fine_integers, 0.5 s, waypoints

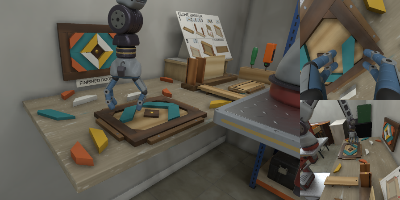R 659 192 51, -1 0 -100, 67 74 0, 66, tips 19 -41 146, 18 42 147, -18 42 146, -18 -41 146. Camera 158 526 287, 71 -62 -34, -64 -76 4
65922,19175,5139,-11299,-29227,12,6647,1866,-4066,14627,1842,4181,14658,-1842,4160,14644,-1842,-4072,14621

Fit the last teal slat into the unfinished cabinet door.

73073,28193,6207,-2761,-31305,-2,6873,1866,-4160,14625,1842,4217,14662,-1842,4191,14648,-1842,-4237,14615
